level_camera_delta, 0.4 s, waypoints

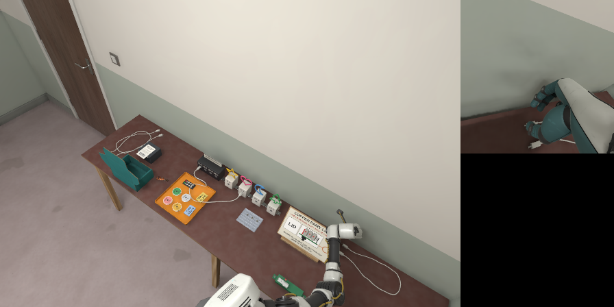R 714 1464 708, -6 97 22, 96 0 28, 27, tips 15 26 124, 24 67 125, 6 68 125, -10 40 66, -22 39 60. Base. Camera 1617, 3 76 65, 100 -4 0

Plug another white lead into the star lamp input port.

R514535453490450491500t500499500i500500500m500501500r500500500l501500499 B500500500
